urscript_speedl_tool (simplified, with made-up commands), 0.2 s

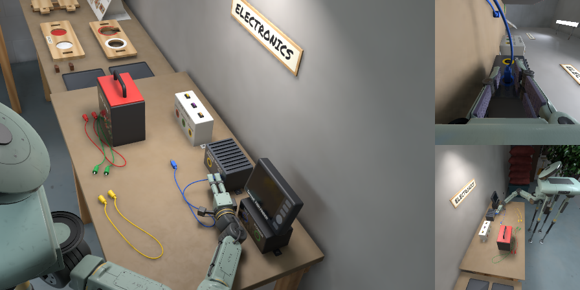R 97 1102 1062, -24 3 97, -2 -100 2, 26. Base. Camera 1146, 7 66 75, 100 -10 0

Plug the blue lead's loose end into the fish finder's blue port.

speedl(in_tool([0.002, -0.001, -0.006, 0.00, 0.00, 0.00]), a=5)
rq_move(199)
set_base([0.000, 0.000, 0.00])
